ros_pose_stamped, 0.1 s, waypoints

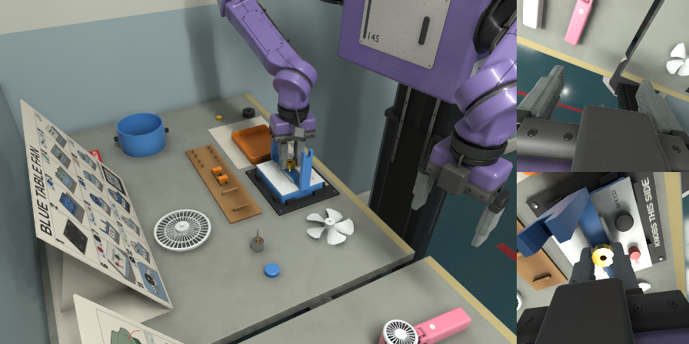R 370 -66 71, 0 0 -100, -91 42 0, 26. L 410 334 207, 0 0 -100, 0 -100 0, 94. Base. Camera 945 518 668, -50 -61 -61, -77 63 0
right_pose: {position: {x: 0.3703, y: -0.0657, z: 0.0711}, orientation: {x: -0.539, y: 0.842, z: 0.000, w: 0.002}}
right_gripper: {position: 0.0263}
left_pose: {position: {x: 0.4100, y: 0.3343, z: 0.2069}, orientation: {x: -1.000, y: -0.002, z: 0.001, w: 0.001}}
left_gripper: {position: 0.0940}
base: {forward: 0.0000, left: 0.0000, turn_left: 0.000}

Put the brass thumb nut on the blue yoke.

right_pose: {position: {x: 0.3704, y: -0.0656, z: 0.0649}, orientation: {x: -0.534, y: 0.846, z: 0.000, w: 0.002}}
right_gripper: {position: 0.0000}
left_pose: {position: {x: 0.4105, y: 0.3341, z: 0.2074}, orientation: {x: -1.000, y: 0.002, z: 0.001, w: 0.001}}
base: {forward: 0.0002, left: 0.0000, turn_left: 0.000}
